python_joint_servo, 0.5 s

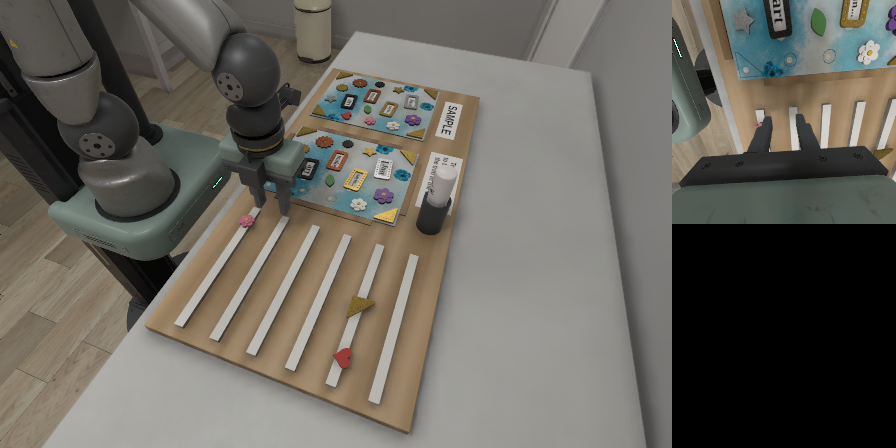R joints -37 -2 -39 133 -1 48 -91, 365 -11 66, 1 0 -100, 100 1 1, 33. Torso joints 370. Camera 592 -349 503, -21 59 -78, 94 34 1
arm.servo_j([-0.652, -0.028, -0.680, 2.322, -0.017, 0.832, -1.593])
arm.gripper.move(0.033)
torso.move(0.370)

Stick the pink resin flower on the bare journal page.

arm.servo_j([-0.609, -0.121, -0.693, 2.435, -0.110, 0.799, -1.572])
